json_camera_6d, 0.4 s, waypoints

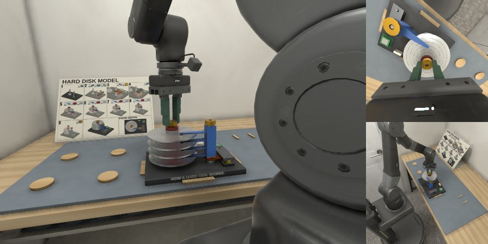R -33 -5 508, 0 97 24, -67 18 -72, 27. Base. Camera 261, -3 -97 -24
{"arm": {"position": [-0.033, -0.005, 0.508], "rotation": [0.740, 0.163, -0.652, -0.673, 0.178, -0.718], "gripper": 0.027}, "base": [0.000, 0.000, 0.000]}

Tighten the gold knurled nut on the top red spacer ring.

{"arm": {"position": [-0.032, -0.005, 0.508], "rotation": [0.740, 0.163, -0.653, -0.673, 0.178, -0.718], "gripper": 0.037}, "base": [0.000, 0.000, 0.000]}
